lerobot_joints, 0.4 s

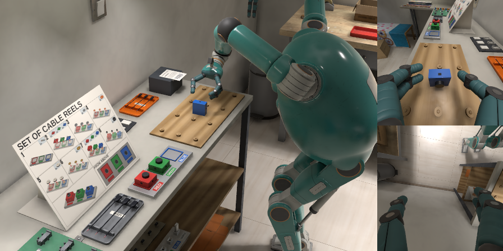R joints -61 99 115 97 110 -115 -75, 334 -509 275, 0 0 -100, 0 100 0, 126, tips 0 -75 146, 12 74 147, -12 74 147. L joints 146 5 -121 79 -68 108 72, 454 39 92, 18 86 -48, 98 -21 0, 65, tips 0 42 141, 12 -40 142, -12 -40 142. Torso joints 374. Base. Camera 58 1808 1058, 21 -82 -53, -97 -25 0
{"right_j1.pos": -60.7, "right_j2.pos": 98.6, "right_j3.pos": 115.3, "right_j4.pos": 97.0, "right_j5.pos": 110.1, "right_j6.pos": -115.2, "right_j7.pos": -75.4, "right_grip.pos": 100, "right_thumb_x.pos": 0.0, "right_thumb_y.pos": -74.9, "right_thumb_z.pos": 145.6, "right_index_x.pos": 11.5, "right_index_y.pos": 73.6, "right_index_z.pos": 146.7, "right_middle_x.pos": -11.5, "right_middle_y.pos": 73.6, "right_middle_z.pos": 146.7, "left_j1.pos": 145.7, "left_j2.pos": 4.5, "left_j3.pos": -120.9, "left_j4.pos": 78.8, "left_j5.pos": -67.7, "left_j6.pos": 107.5, "left_j7.pos": 72.4, "left_grip.pos": 52, "left_thumb_x.pos": 0.0, "left_thumb_y.pos": 42.1, "left_thumb_z.pos": 141.3, "left_index_x.pos": 11.5, "left_index_y.pos": -40.3, "left_index_z.pos": 141.8, "left_middle_x.pos": -11.5, "left_middle_y.pos": -40.3, "left_middle_z.pos": 142.0, "t1.pos": 374.3, "forward.pos": 0.0, "left.pos": 0.0, "turn_left.pos": 0.0}

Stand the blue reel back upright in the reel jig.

{"right_j1.pos": -60.7, "right_j2.pos": 98.7, "right_j3.pos": 115.3, "right_j4.pos": 97.0, "right_j5.pos": 110.1, "right_j6.pos": -115.2, "right_j7.pos": -75.4, "right_grip.pos": 100, "right_thumb_x.pos": 0.0, "right_thumb_y.pos": -74.9, "right_thumb_z.pos": 145.6, "right_index_x.pos": 11.5, "right_index_y.pos": 73.6, "right_index_z.pos": 146.8, "right_middle_x.pos": -11.5, "right_middle_y.pos": 73.6, "right_middle_z.pos": 146.8, "left_j1.pos": 142.9, "left_j2.pos": -1.0, "left_j3.pos": -126.0, "left_j4.pos": 70.2, "left_j5.pos": -64.0, "left_j6.pos": 111.1, "left_j7.pos": 71.4, "left_grip.pos": 51, "left_thumb_x.pos": 0.0, "left_thumb_y.pos": 42.0, "left_thumb_z.pos": 141.3, "left_index_x.pos": 11.5, "left_index_y.pos": -39.7, "left_index_z.pos": 141.9, "left_middle_x.pos": -11.5, "left_middle_y.pos": -39.7, "left_middle_z.pos": 142.1, "t1.pos": 374.4, "forward.pos": 0.0, "left.pos": -0.1, "turn_left.pos": 0.0}
